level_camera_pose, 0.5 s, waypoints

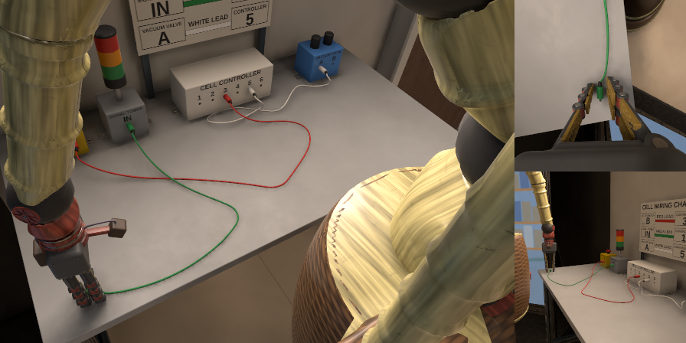R -265 707 342, 0 100 0, 35 0 -94, 28. Base. Camera 729, 5 73 68, 100 -7 0
R434677336500600500535500406028 B500500500

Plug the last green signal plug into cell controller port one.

R434677336500600500535500406001
